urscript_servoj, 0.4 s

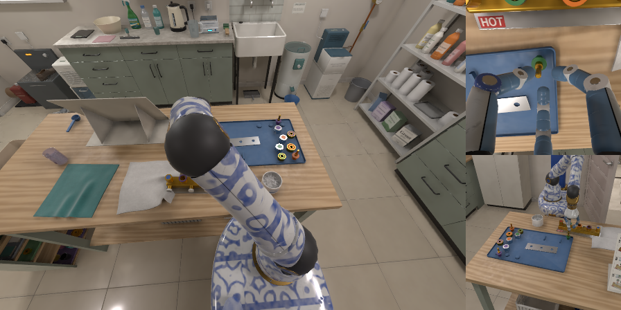R joints -65 36 -49 102 32 56 -51, 463 223 984, 0 0 -100, 59 81 0, 25, tips 0 -21 147, 18 10 147, -17 10 147. Torso joints 573. Base. Head -4 54. Camera 13 146 1588, 59 -4 -81, -7 -100 0
servoj([-1.1319, 0.6360, -0.8466, 1.7844, 0.5645, 0.9823, -0.8829])
rq_move(211)
set_thumb([0.000, -0.021, 0.147])
set_index([0.018, 0.010, 0.147])
set_middle([-0.017, 0.010, 0.147])
set_torso([0.573])
set_base([0.000, 0.000, 0.0000])
set_head([-0.0698, 0.9431])

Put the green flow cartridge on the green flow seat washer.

servoj([-1.1136, 0.6479, -0.8650, 1.7739, 0.5787, 0.9942, -0.9188])
rq_move(210)
set_index([0.018, 0.011, 0.147])
set_torso([0.572])
set_base([0.000, 0.000, 0.0001])
